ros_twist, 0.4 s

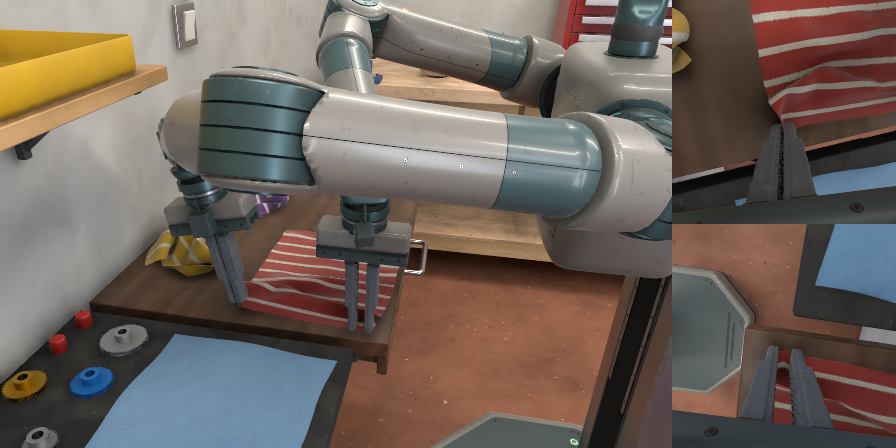R 397 180 824, 0 0 -100, 100 0 0, 14. L 599 172 842, -21 0 -98, -98 0 21, 2. Base. Camera 297 859 1333, 18 -88 -45, -98 -20 1

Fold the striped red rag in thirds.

right_twist: {linear: {x: 0.017, y: 0.001, z: 0.000}, angular: {x: 0.00, y: 0.00, z: 0.00}}
right_gripper: {position: 0.007}
left_twist: {linear: {x: 0.000, y: 0.000, z: 0.000}, angular: {x: 0.00, y: 0.00, z: 0.00}}
left_gripper: {position: 0.000}
cmd_vel: {linear: {x: 0.000, y: 0.000}, angular: {z: 0.000}}
